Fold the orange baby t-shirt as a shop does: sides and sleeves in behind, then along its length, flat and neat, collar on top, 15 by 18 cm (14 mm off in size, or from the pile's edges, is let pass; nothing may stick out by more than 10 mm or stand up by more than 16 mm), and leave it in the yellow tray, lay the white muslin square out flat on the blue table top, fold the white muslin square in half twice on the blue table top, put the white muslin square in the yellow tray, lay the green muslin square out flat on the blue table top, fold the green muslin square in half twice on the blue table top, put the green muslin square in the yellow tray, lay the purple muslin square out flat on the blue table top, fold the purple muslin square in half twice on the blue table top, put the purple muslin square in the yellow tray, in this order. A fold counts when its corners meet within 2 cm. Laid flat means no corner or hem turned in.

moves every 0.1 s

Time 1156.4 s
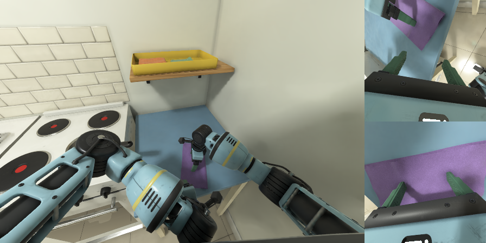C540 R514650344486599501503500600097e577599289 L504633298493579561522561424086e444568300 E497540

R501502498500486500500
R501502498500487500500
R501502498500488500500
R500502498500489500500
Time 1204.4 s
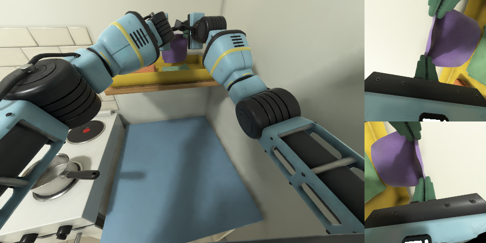C540 R504511422463511592498401511003e547542307 L480511418494511599502599489003e446526300 E497540

R500510502 L500511502
R500511501 L500512502
R500512501 L499512501499500500500
R500510500499500500500 L499510500498500500500
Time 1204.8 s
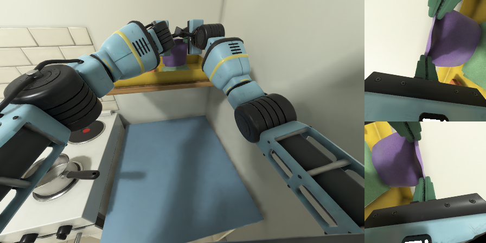C540 R503516422463511592498401511003e547545307 L480516419494511599502599489003e445528300 E497540

R501508497497500499500 L500508497497500499500
R501506494495500499500 L502505494496500499500
R502503492494500499500 L502503492494500499500
R502503491494500499500 L502503490494500499500e493492499
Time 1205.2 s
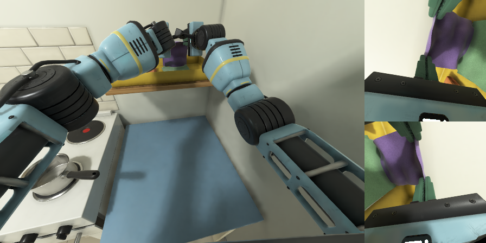C540 R504519420464517592496402517003e548547307 L481519417494518598504598483003e443528300 E497540

R502503491494500499500 L501503490494500499500
R501503491494500499500 L501503491494500499500
R501503492494500499500 L502503493494500499500
R501503493495500499500 L502503494495500499500
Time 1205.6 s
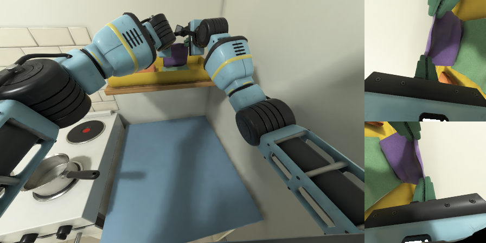C540 R505520417464526590495404526003e549548307 L481520413494526596505596474003e440526300 E497540

R501502494495500499500 L502502494495500499500
R501502494496500499500 L501501494496500499500
R501501495496499499500 L500501494496500499500
R501502496496500499500 L500502495497500499500
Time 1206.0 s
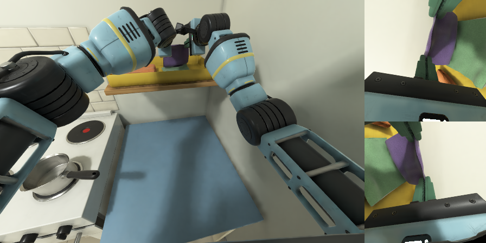C540 R505521414464532588493405532003e550548308 L482521410495532594507594468003e440525300 E497540

R501501497497500499500 L501501497497500499500
R500501497498500499500 L501501498
R501500498499500500500 L501500498499500500500
hold
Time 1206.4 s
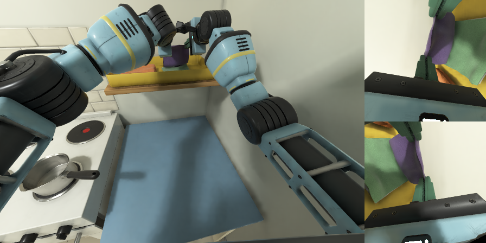C540 R505521413465535587493407535003e550547308 L482522409495535593507593465003e439524300 E497540

hold
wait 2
R500502498498500500500 L500502498498500499500
R501504496496500499500 L501504496495500499500
R501505494494500498500 L501506495494500499500
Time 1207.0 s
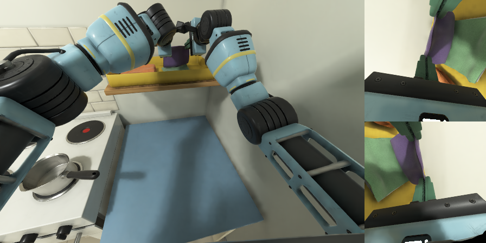C540 R506522412465538586492408538003e550547308 L482522408495538592508592462003e439524299 E497540

R501506493492500498500 L502506493493500499500
R501508492491500498500 L502509491491500498500
R502510490490500498500 L502509490490500498500
R502511489490500498500 L502511490489500498500
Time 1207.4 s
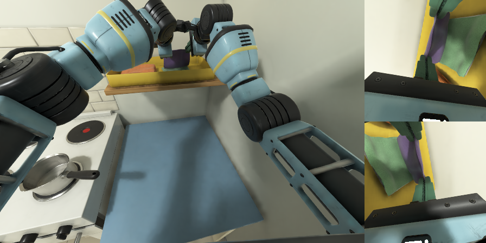C540 R506525409466548581490413547003e550545308 L483525405496548588510588453003e440524299 E497540

R502511489489500498500 L502512490489500498500
R502512489488500498500 L503513489489500498500
R502513488489500498500 L503513488489500498500
R502515488489500498500 L502514488489500497500
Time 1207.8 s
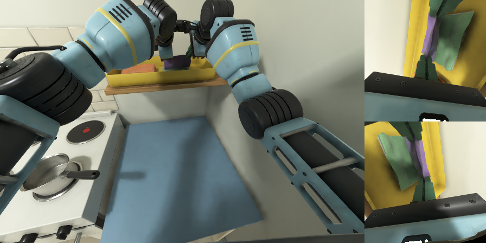C540 R507531404468563571487423562003e549542307 L484531400498563578512577438003e442523299 E497540

R503515489490500498500 L502514488489500497500
R502513490491499498500 L501514489491500498500
R502513490492499498500 L502513490492500499500
R501511491493500498500 L502512492493500499500
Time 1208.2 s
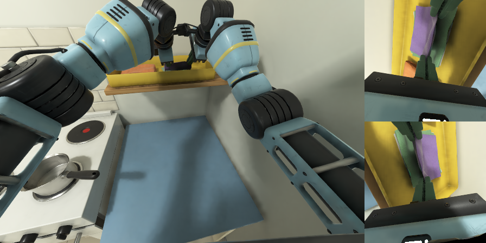C540 R508537399469572562485432572003e549542307 L485537395500573569515568428003e442525300 E497540

R502509493494500499500 L502509493494500499500
R501505496 L501505496
L500502499
R500501500
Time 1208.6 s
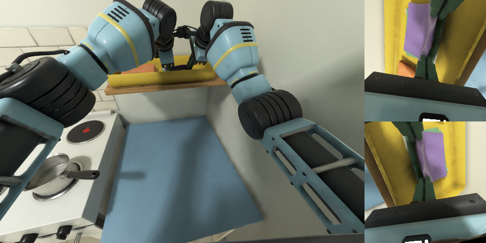C540 R508539397470576558484436575003e549542307 L485539394501576565515564424003e443525300 E497540

hold
L500500499
R500500498 L500500498
R501500496499500500500 L500500497499500500500
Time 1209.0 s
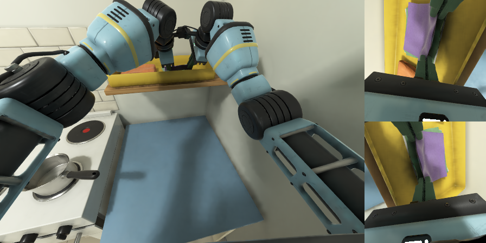C540 R508540397470576558484436575003e549543307 L485540393501576565515564425003e442525300 E497540

R501500496 L501500496
R501499496499500500500 L502499495499500499500
R501500495498500499500 L501499495
R501499496 L500499496498500500500
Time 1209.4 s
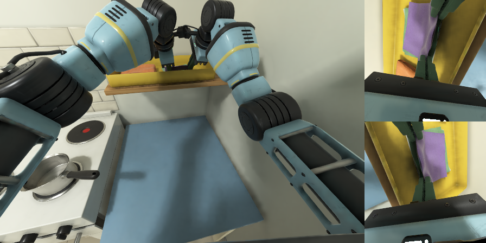C540 R509540395471577556484438577003e550544307 L486539391502577564516563424003e441525300 E497540

R500499498
R500499499499500500510 L501499499499500500510
R500499500499500500505 L501499500500500500505
R499498501500500500508 L500498501500500500503
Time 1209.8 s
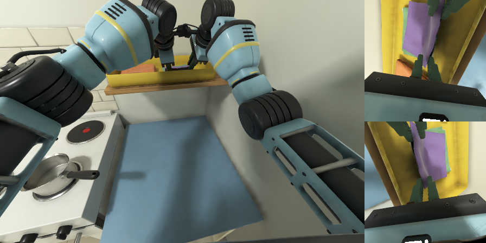C540 R509539395471578556484439577012e549543307 L486539391501578562516561423013e442525300 E497540

R499499501 L499499502
R500498502500500500511 L500499502499500500509
L500499501
R500499500499500500500 L500498500
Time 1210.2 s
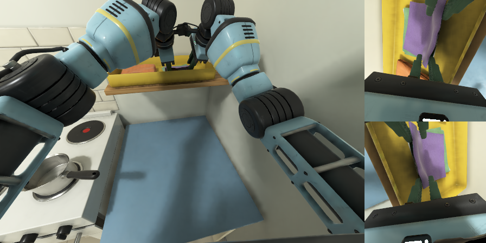C540 R509538395471578556484439577018e549541307 L486538392501579562516561422017e443524299 E497540

R500500498498500500500 L500499498499500499500
R500499496498500499503 L501500496498500499503
R501500494497500499500 L501500494497500500500
R502500494496500499500 L502500494496500500500
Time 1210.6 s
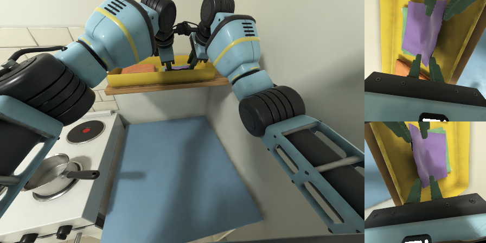C540 R509538394472580553483442579021e549540307 L486538390502580560516559421020e444524299 E497540

R502499494496500500500 L502499494496500499500
R501498494497500500500 L501498494497500499503
R501496495497500499500 L500496495497500499500
R501493496498500499503 L500494497
